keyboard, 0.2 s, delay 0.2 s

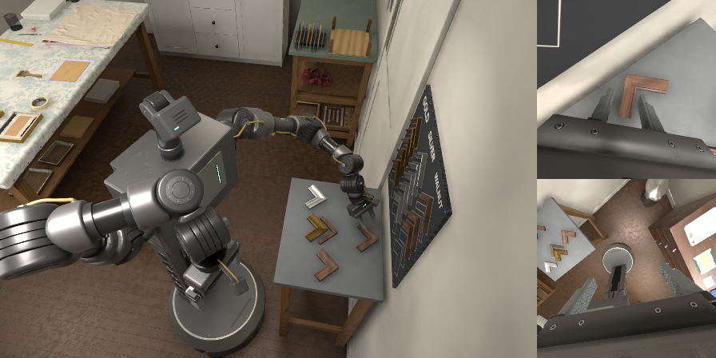R -115 721 284, 0 100 0, -54 0 -84, 110. L 407 1260 750, 43 83 -36, -82 19 -55, 42. Base. Camera 2198, -1 79 62, 100 1 0

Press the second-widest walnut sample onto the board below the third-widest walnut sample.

L> d2 f9 s2 i3 q1 j5
